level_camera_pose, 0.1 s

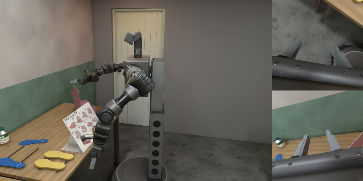R -570 451 1797, -96 24 12, 12 0 99, 45. L -224 676 938, -29 96 -2, -5 0 100, 81. Base. Camera 816, 0 28 96, 100 -1 0
R358613699404524512512500599045 L444669485471596498495500600081 B500500500

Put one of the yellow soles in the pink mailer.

B523499455
